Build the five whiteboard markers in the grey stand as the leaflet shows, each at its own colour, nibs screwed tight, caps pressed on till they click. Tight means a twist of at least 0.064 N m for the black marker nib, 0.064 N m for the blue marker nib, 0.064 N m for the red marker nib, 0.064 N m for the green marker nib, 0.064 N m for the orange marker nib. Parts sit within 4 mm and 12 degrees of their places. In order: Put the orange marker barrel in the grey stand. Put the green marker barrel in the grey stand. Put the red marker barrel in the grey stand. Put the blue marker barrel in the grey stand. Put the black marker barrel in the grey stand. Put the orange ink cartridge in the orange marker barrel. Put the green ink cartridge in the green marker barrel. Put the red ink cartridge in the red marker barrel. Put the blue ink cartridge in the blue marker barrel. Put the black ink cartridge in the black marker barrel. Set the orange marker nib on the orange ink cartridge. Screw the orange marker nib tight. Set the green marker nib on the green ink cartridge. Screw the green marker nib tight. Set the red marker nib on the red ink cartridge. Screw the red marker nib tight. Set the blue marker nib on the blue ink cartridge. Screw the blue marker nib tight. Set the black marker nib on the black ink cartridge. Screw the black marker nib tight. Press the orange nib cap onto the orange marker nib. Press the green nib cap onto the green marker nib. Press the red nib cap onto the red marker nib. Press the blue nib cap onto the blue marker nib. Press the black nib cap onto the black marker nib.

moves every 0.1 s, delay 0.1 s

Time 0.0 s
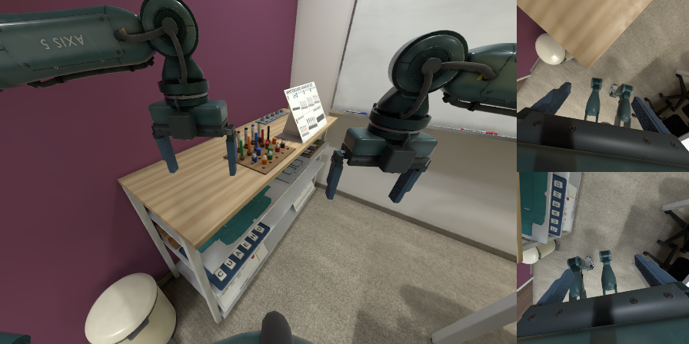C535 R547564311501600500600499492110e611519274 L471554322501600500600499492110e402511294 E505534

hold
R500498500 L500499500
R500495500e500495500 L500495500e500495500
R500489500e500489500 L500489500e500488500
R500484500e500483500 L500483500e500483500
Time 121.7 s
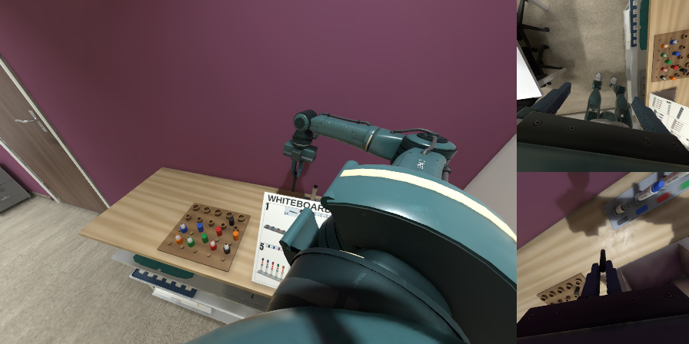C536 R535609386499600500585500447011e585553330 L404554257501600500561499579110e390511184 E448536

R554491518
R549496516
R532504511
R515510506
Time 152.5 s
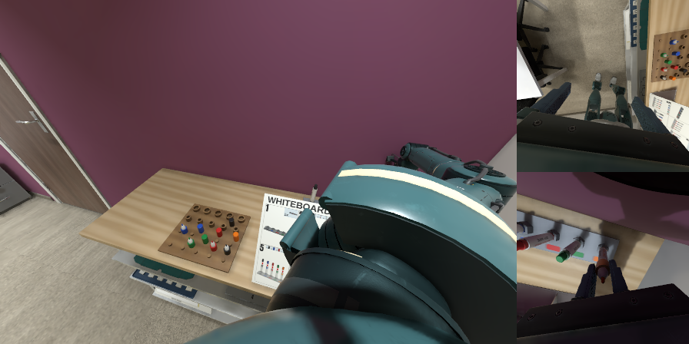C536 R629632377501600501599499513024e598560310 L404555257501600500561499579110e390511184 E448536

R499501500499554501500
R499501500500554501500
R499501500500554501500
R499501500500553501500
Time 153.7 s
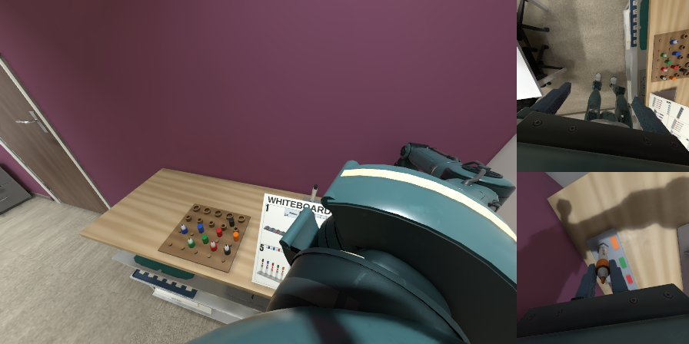C536 R629632377500600500453500412024e597561311 L404555257501600500561499579110e390511184 E448536

R499501500500499500510
hold
hold
hold
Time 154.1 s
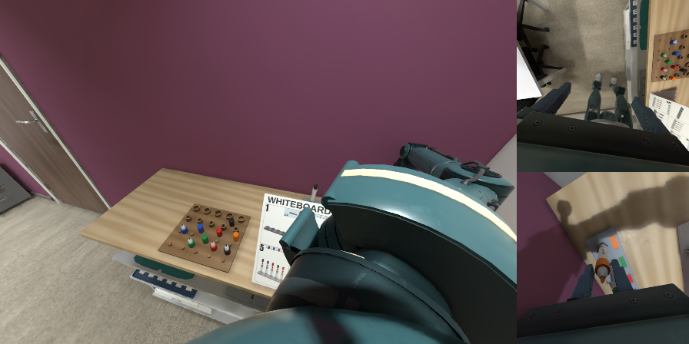C536 R629632377500600499453500412034e597561311 L404555257501600500561499579110e390511184 E448536

R500499500501497500500
R500500500501478500500
R501500500500458500500
R500500500500449500500
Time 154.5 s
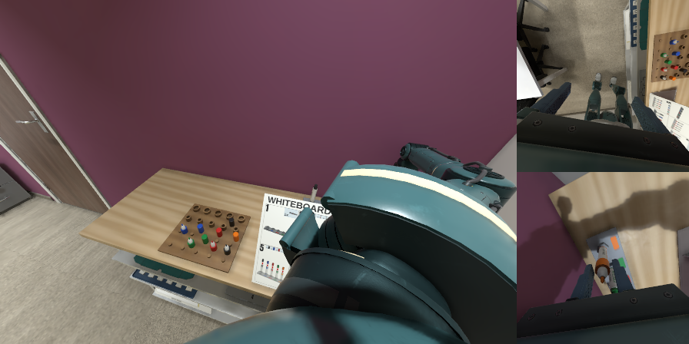C536 R629632377500600500465500406034e598561310 L404555257501600500561499579110e390511184 E448536

R500500500500447500500
R500500500500447500500e499496500
R500500500500447500500
R500500500501447500500
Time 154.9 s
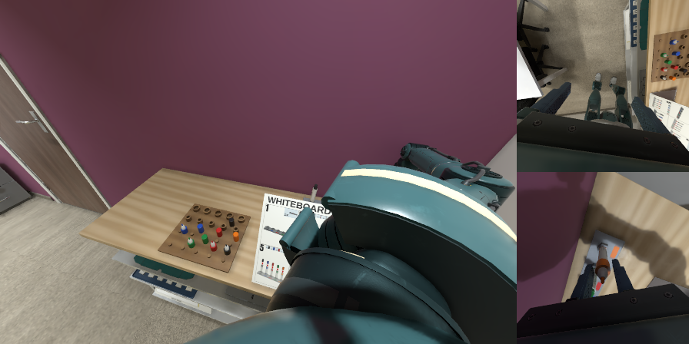C536 R629632377500600500541500409034e597561311 L404555257501600500561499579110e390511184 E448536

R500500500501447500500
R500500500500447499500
R500500500500447499500
R500500500500447500500
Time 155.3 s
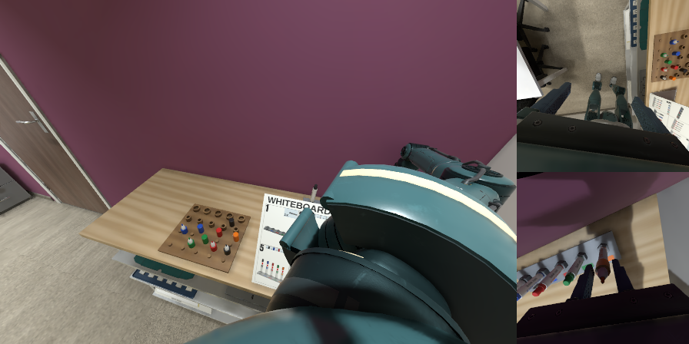C536 R629632377500600500594500466034e597561310 L404555257501600500561499579110e390511184 E448536

R500499500500447500500
R499499500501447500500
R500500500501447500500
R501500500500447499500
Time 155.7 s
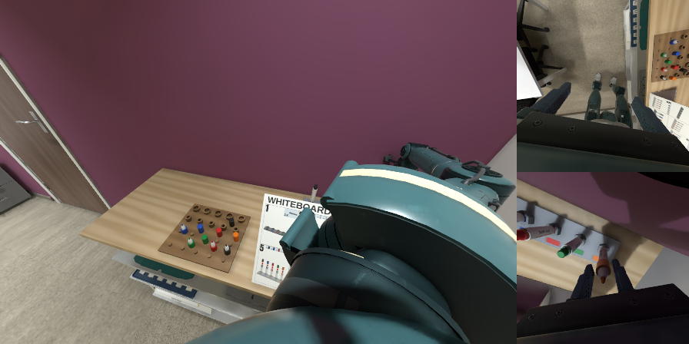C536 R629632377500600500594500534034e597561310 L404555257501600500561499579110e390511184 E448536

R500500501500447499500
R499500500500447500500
R500500500500450500500
R500500500501469500500
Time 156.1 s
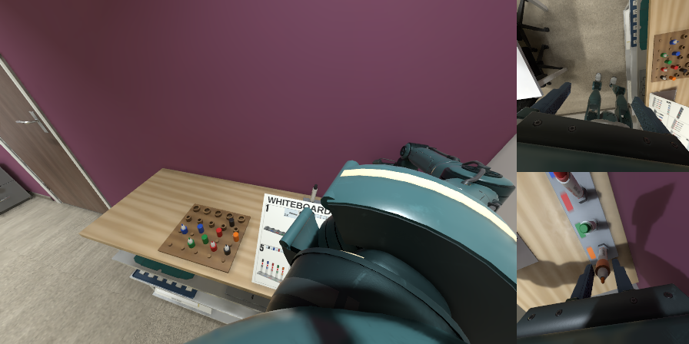C536 R629632377500600500532500595034e597561310 L404555257501600500561499579110e390511184 E448536

R500500500501489500500
hold
R500500500500500500497
hold
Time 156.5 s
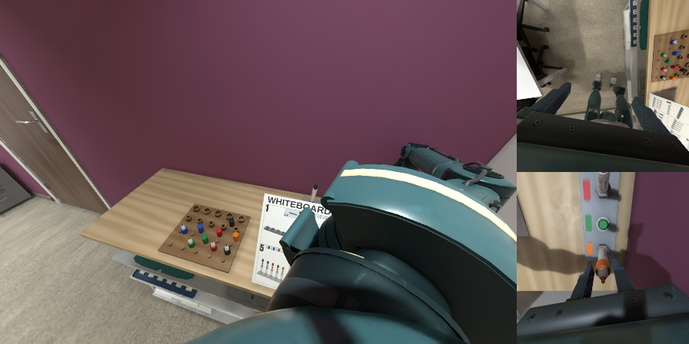C536 R629632377500600500504500600034e597561310 L404555257501600500561499579110e390511184 E448536

R500500500500500500497
hold
R500500500500500500497
hold
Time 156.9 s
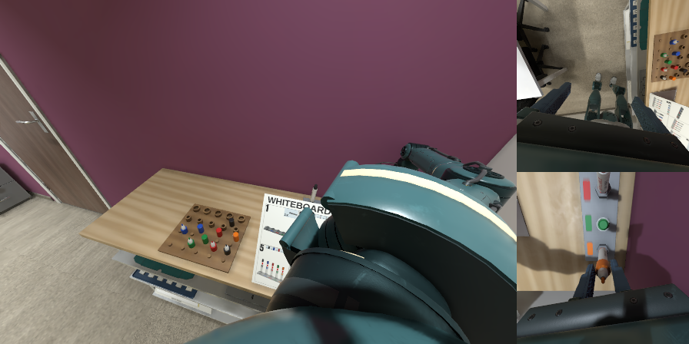C536 R629632377500600500504500600028e597561310 L404555257501600500561499579110e390511184 E448536

R500500500500501500497
hold
R500500500500503500500
R500500500499522500497
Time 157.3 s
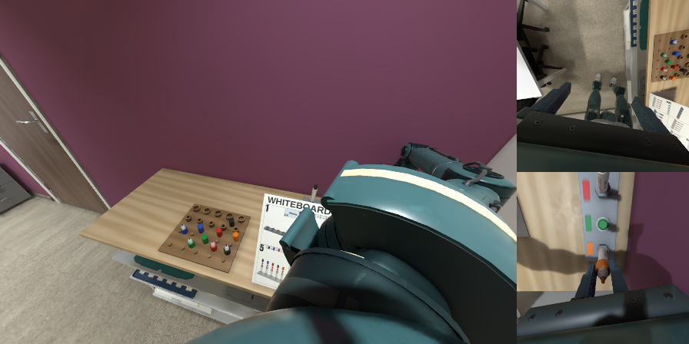C536 R629632377500600500505500600024e597561310 L404555257501600500561499579110e390511184 E448536

R500500500499542500500
R500500500500551500500
R500500500500552500500
R500500500499553501500
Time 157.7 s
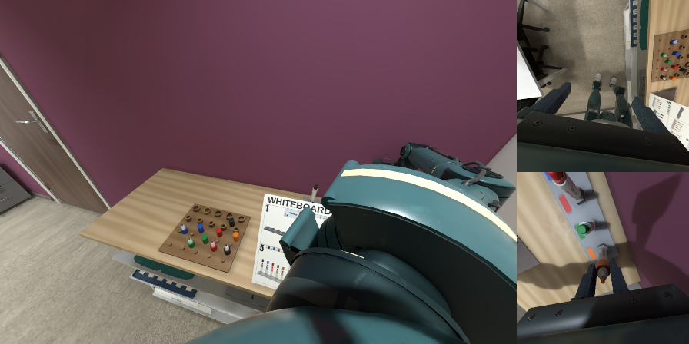C536 R629632377500600500554500584024e597561310 L404555257501600500561499579110e390511184 E448536

R500500500499553501500
R500500500500553500500e501497500
R500500499500553500500
R500500499500553501500
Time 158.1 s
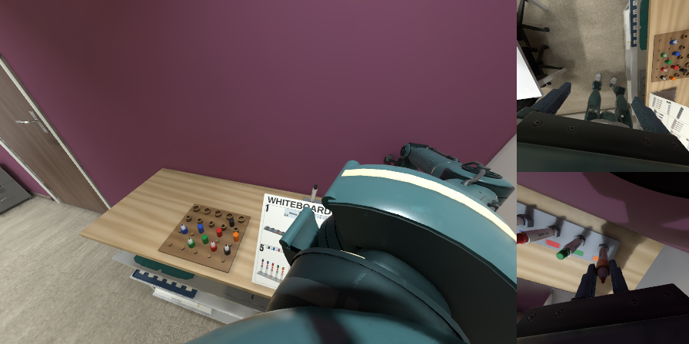C536 R629632377500600500598500521024e597561310 L404555257501600500561499579110e390511184 E448536

R500501500499553501500
R499501500499553501500
R499500500500552501500
R499500500500552501500
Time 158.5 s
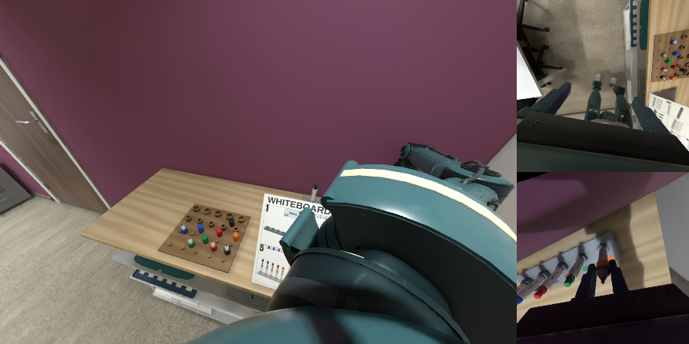C536 R629632377500600500583500445024e597561311 L404555257501600500561499579110e390511184 E448536

R500501500500553500500
R499501500499553500500
R500501500500553501500
R500501500500553501500
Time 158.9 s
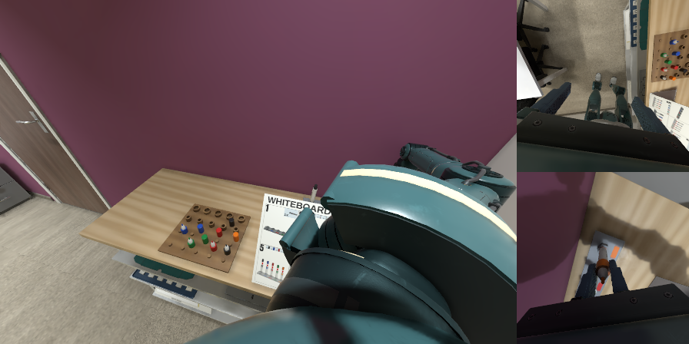C536 R629632377501600500520500402025e597561311 L404555257501600500561499579110e390511184 E448536

R500500500500550500500
R500500500500532500500
R500500500500513500500
hold
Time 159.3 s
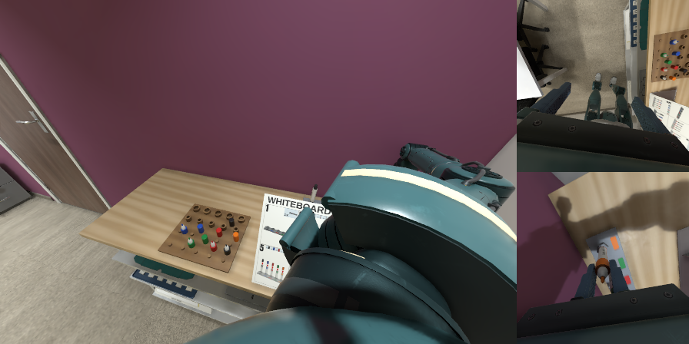C536 R629632377500600500456500410025e597561310 L404555257501600500561499579110e390511184 E448536

R501500500500501500500
hold
hold
R500500500
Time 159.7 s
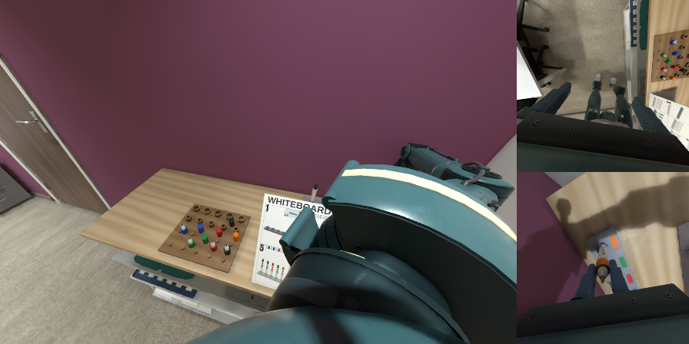C536 R629632377500600500453500412024e597561310 L404555257501600500561499579110e390511184 E448536

hold
R500500500500500500515
hold
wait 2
R500499500
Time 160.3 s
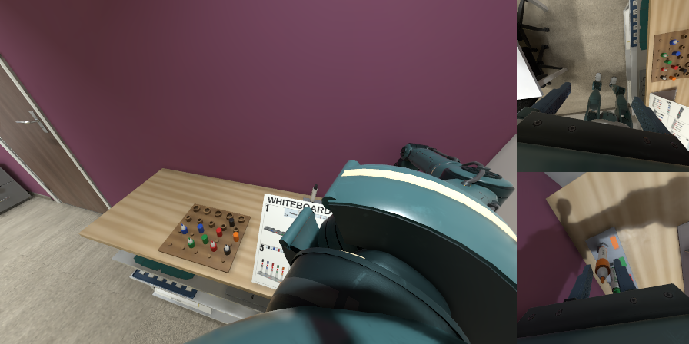C536 R629632377500600500453500412039e597561310 L404555257501600500561499579110e390511184 E448536

R500491500
R500481500
R497465500500499500500
R491452500500497500500
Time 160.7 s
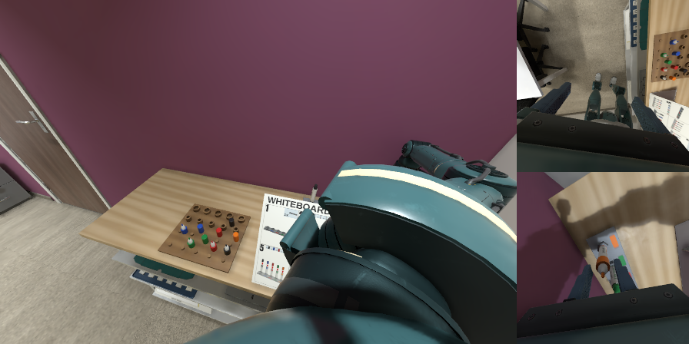C536 R629628377500600500453500412039e598559309 L404555257501600500561499579110e390511184 E448536

R476451501500493500500e509475488
R460460503500487500500e507479488
R447478503500483500500e505489490
R439496503500480500500e502498495
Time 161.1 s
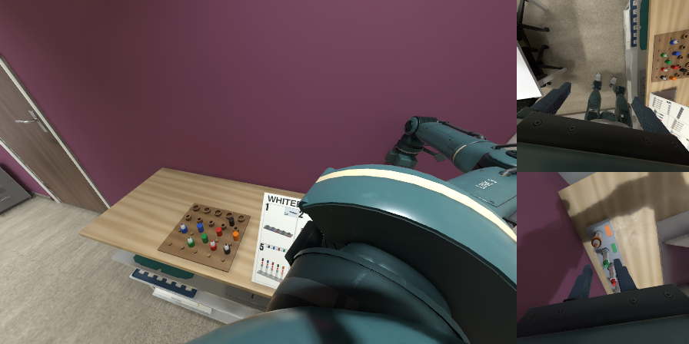C536 R619608377500600500463500407039e601549304 L404554257501600500561499579110e390511184 E448536

R436507503499479501500e499502502
R436511504499479501500e497502507
R436513504500479501500e495503512
R436512504500480500500e493503516
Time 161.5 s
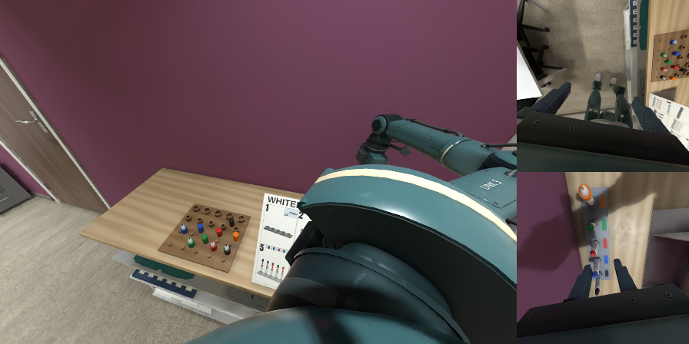C536 R592610379501600500493500400039e601549304 L405555257501600500561499579110e390511184 E448536

R436511504500480501500e490500522
R436512503500479501500e488500524
R437512503500479500500e485501527
R437511503500480500500
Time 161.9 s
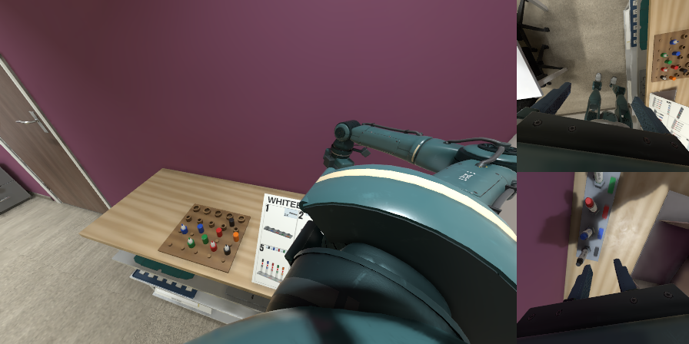C536 R568615380500600500520500402039e597550313 L405555257501600500561499579110e390511184 E448536

R437511502500480501500
R438512499500479501500
R438512496500479500500
R438512493500479500500
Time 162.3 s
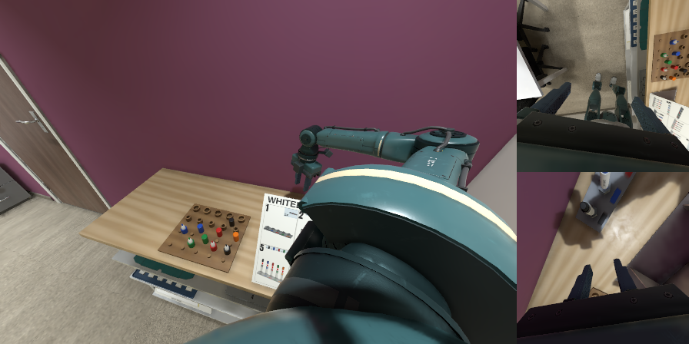C536 R541620381500600500549500413039e588549327 L404555257501600500561499579110e390511184 E448536

R438512490500479500500
R438511488500479501500
R439511485500479501500
R440511482500479500500
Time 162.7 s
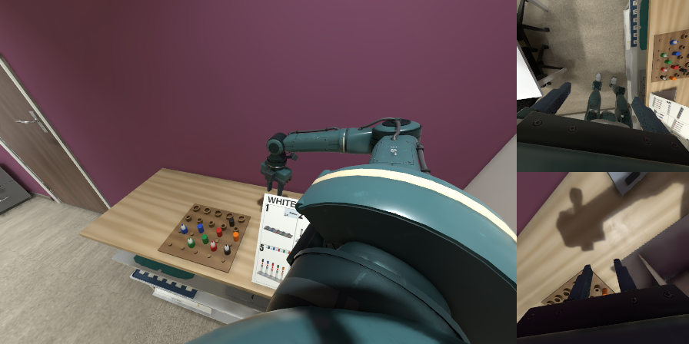C536 R510626376500600500577500436039e573549340 L404555257501600500561499579110e390511184 E448536

R441512479500479500500e455500522
R442512476500479501500e453499519
R443511474501480501500
R444511473500480500500
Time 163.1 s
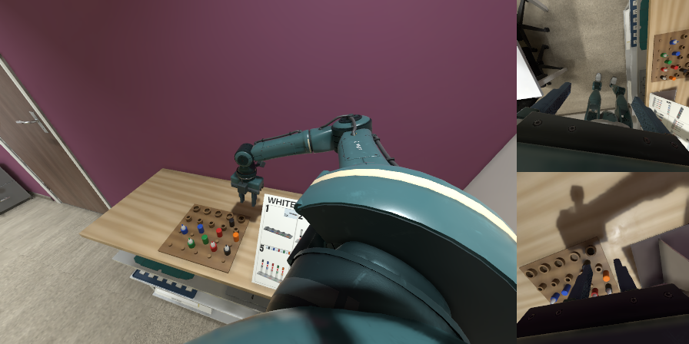C536 R485631367500600500593500463039e553549350 L404555257501600500561499579110e390511184 E448536

R444511472500480500500
R444512472500479500500
R443511472500479501500e444507499
R444512472500480501500e445506495
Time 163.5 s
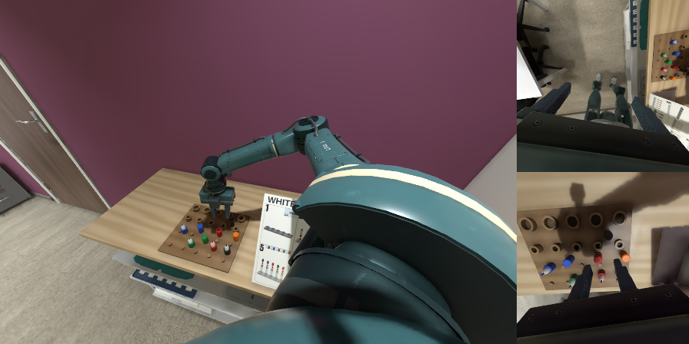C536 R460636355501600500600499494039e530552354 L404555257501600500561499579110e390511184 E448536

R448515473500481500500
R454517476500483500500
R469517485500489501500
R486516494500495501500
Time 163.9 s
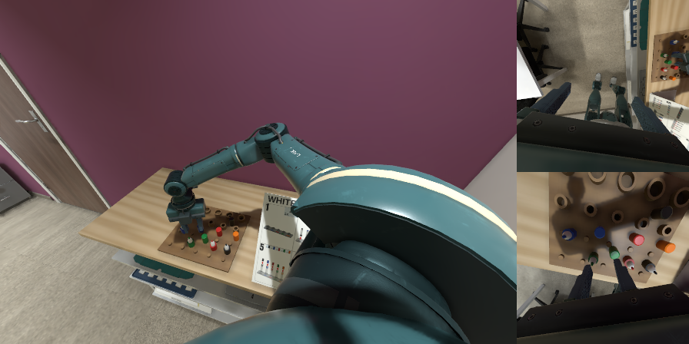C536 R438642343501600500598499522039e506556350 L404554257501600500561499579110e390511184 E448536

R497510499
R500504500
hold
hold
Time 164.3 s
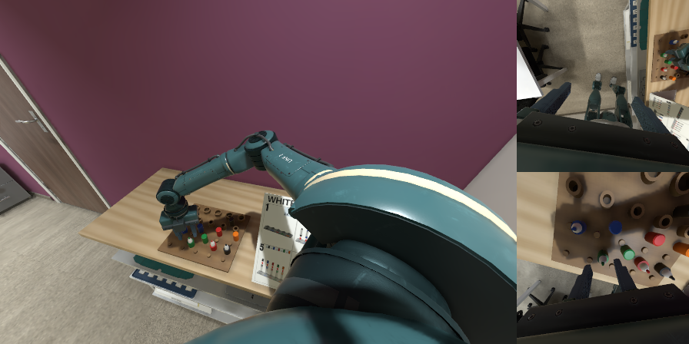C536 R434646342500600500596500527039e502559348 L404554257501600500561499579110e390511184 E448536

hold
R500506501
R500512501
R500519500
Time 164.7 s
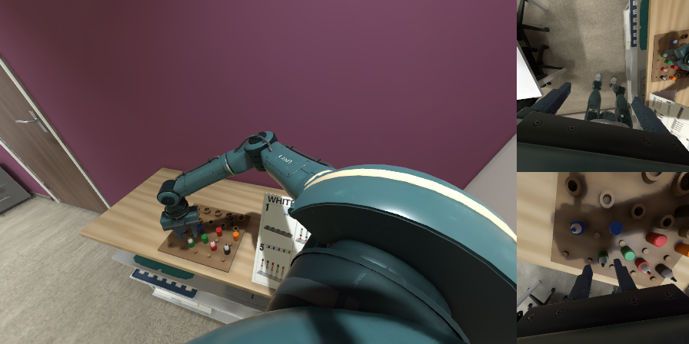C536 R434648342500600500596500526039e502560348 L404554257501600500561499579110e390511184 E448536

R500523500
R501521500501500500500
R501515500e496505496
R500508500
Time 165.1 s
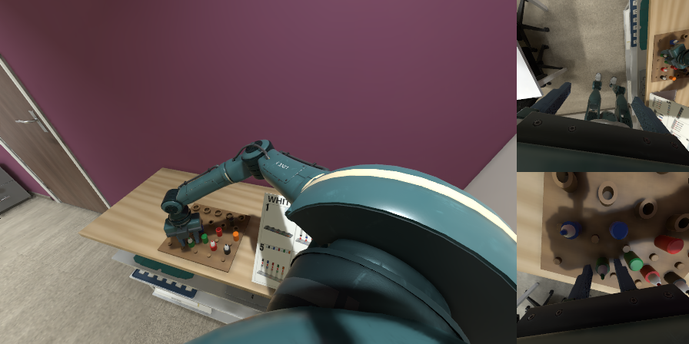C536 R434657342500600500596500527039e500565346 L404555257501600500561499579110e390511184 E448536

hold
hold
R500499500500500500480
hold
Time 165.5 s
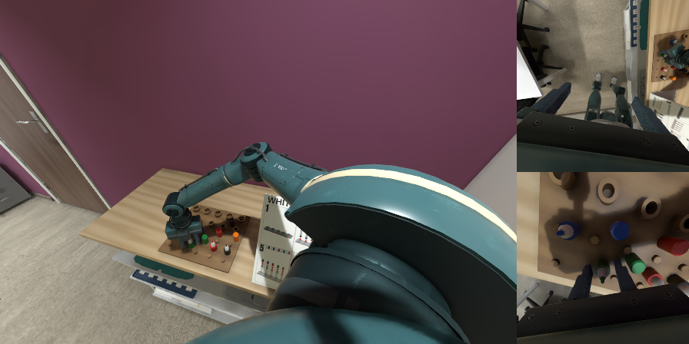C536 R434659342500600500596500526039e499567345 L404555257501600500561499579110e390511184 E448536

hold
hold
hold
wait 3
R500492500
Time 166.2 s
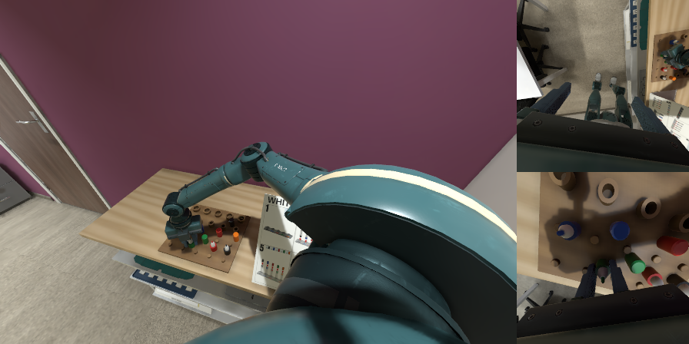C536 R434659342500600500596500526024e499566345 L404555257501600500561499579110e390511184 E448536

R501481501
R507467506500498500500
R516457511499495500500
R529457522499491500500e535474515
